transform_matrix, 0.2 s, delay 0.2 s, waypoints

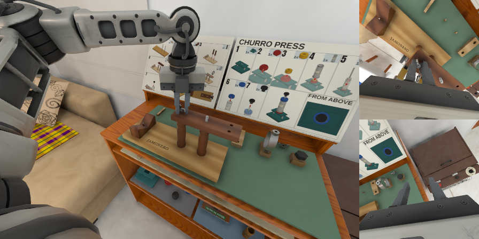R 434 -317 260, 51 -14 -85, -26 -97 0, 50. L 422 180 197, 0 0 -100, 41 -91 0, 15. Base. Camera 117 38 425, 70 34 -62, 44 -90 0
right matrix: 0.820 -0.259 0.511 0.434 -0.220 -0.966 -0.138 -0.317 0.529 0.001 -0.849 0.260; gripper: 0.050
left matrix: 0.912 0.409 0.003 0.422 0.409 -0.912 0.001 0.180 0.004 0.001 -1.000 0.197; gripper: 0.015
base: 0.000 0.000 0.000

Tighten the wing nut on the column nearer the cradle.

right matrix: 0.820 -0.256 0.512 0.434 -0.218 -0.967 -0.136 -0.318 0.529 0.000 -0.848 0.260
left matrix: 0.864 0.504 0.003 0.423 0.504 -0.864 0.001 0.180 0.004 0.001 -1.000 0.197; gripper: 0.000
base: 0.000 0.000 -0.001
